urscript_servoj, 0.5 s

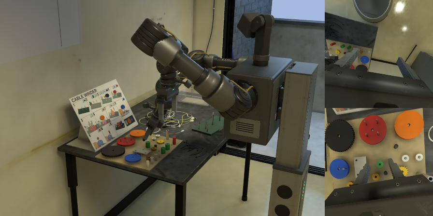R joints 90 10 -113 88 -58 -23 -21, 615 -72 77, 42 6 -91, 13 -99 0, 53. L joints 134 27 -111 135 -63 28 -162, 377 174 324, 0 0 -100, 0 100 0, 110. Torso joints 710. Base. Camera -340 1594 925, 44 -83 -34, -89 -46 0
servoj([1.5721, 0.1732, -1.9791, 1.5314, -1.0056, -0.3936, -0.3733]) # right
rq_move(132) # right
servoj([2.3360, 0.4659, -1.9310, 2.3477, -1.0915, 0.4866, -2.8356]) # left
rq_move(0) # left
set_torso([0.710])
set_base([0.000, 0.000, 0.0000])

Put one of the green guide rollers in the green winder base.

servoj([1.5525, 0.1704, -1.9868, 1.5170, -0.9868, -0.4063, -0.3884]) # right
rq_move(172) # right
set_base([0.000, 0.000, -0.0001])
